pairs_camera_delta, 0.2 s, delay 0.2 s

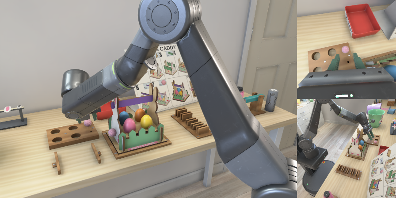R -226 71 884, -8 50 86, 96 -19 20, 44. Base. Camera 1269, 1 -92 -40

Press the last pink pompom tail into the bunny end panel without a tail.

position x=-5 y=-3 z=+7 rotation rx=+2.3 ry=+1.4 rz=+7.8 | base forward=+0 left=+0 turn_left=+0.0
